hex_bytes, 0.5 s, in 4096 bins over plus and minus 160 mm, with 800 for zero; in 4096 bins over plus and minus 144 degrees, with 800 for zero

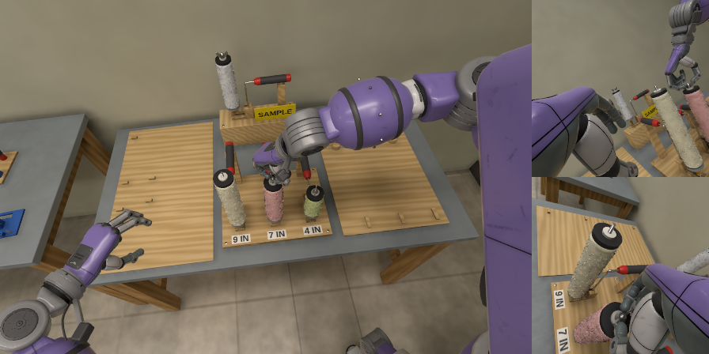R -14 588 371, 13 99 -10, -78 16 61, 8, tips 15 31 107, 18 63 108, 6 44 74, -10 40 65. L -299 549 215, 31 81 50, -20 57 -79, 51, tips 15 -14 124, 24 -80 125, 6 -79 125, -10 -40 66. Base. Camera 861, -5 84 55, 100 6 0

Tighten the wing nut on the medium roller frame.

7F08178038047D26CCFFF81B8037FE80080080080080080080080080080080080080080080078E800800800800800800800800800800800800800800800
